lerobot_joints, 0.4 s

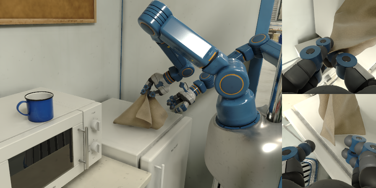R joints 5 71 34 106 -5 4 10, 393 208 976, -4 79 -62, 100 5 0, 51, tips 0 -37 115, 15 36 117, -15 37 117. L joints 58 36 54 144 56 -83 -40, 386 362 1062, 42 64 -64, -35 -54 -77, 0, tips 0 4 116, 21 -1 116, -16 -10 120. Torso joints 287. Camera -715 722 1426, 91 -27 -31, -27 -96 5
{"right_j1.pos": 4.9, "right_j2.pos": 71.2, "right_j3.pos": 34.4, "right_j4.pos": 106.4, "right_j5.pos": -5.3, "right_j6.pos": 4.4, "right_j7.pos": 10.0, "right_grip.pos": 44, "right_thumb_x.pos": 0.0, "right_thumb_y.pos": -37.0, "right_thumb_z.pos": 115.5, "right_index_x.pos": 15.1, "right_index_y.pos": 36.4, "right_index_z.pos": 117.0, "right_middle_x.pos": -15.4, "right_middle_y.pos": 36.5, "right_middle_z.pos": 117.4, "left_j1.pos": 58.5, "left_j2.pos": 36.3, "left_j3.pos": 53.6, "left_j4.pos": 143.5, "left_j5.pos": 56.2, "left_j6.pos": -83.3, "left_j7.pos": -39.5, "left_grip.pos": 0, "left_thumb_x.pos": 0.0, "left_thumb_y.pos": 3.7, "left_thumb_z.pos": 115.6, "left_index_x.pos": 21.3, "left_index_y.pos": -1.3, "left_index_z.pos": 116.0, "left_middle_x.pos": -16.4, "left_middle_y.pos": -9.9, "left_middle_z.pos": 120.4, "t1.pos": 286.7}

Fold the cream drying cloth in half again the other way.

{"right_j1.pos": 2.6, "right_j2.pos": 75.2, "right_j3.pos": 34.4, "right_j4.pos": 100.1, "right_j5.pos": -6.4, "right_j6.pos": 9.1, "right_j7.pos": 8.6, "right_grip.pos": 48, "right_thumb_x.pos": 0.0, "right_thumb_y.pos": -39.8, "right_thumb_z.pos": 115.6, "right_index_x.pos": 14.9, "right_index_y.pos": 38.1, "right_index_z.pos": 117.2, "right_middle_x.pos": -15.4, "right_middle_y.pos": 38.0, "right_middle_z.pos": 117.7, "left_j1.pos": 58.5, "left_j2.pos": 36.3, "left_j3.pos": 53.6, "left_j4.pos": 143.5, "left_j5.pos": 56.2, "left_j6.pos": -83.4, "left_j7.pos": -39.6, "left_grip.pos": 0, "left_thumb_x.pos": 0.0, "left_thumb_y.pos": -11.6, "left_thumb_z.pos": 103.5, "left_index_x.pos": 15.0, "left_index_y.pos": 7.0, "left_index_z.pos": 110.7, "left_middle_x.pos": -14.9, "left_middle_y.pos": 6.3, "left_middle_z.pos": 110.5, "t1.pos": 286.7}
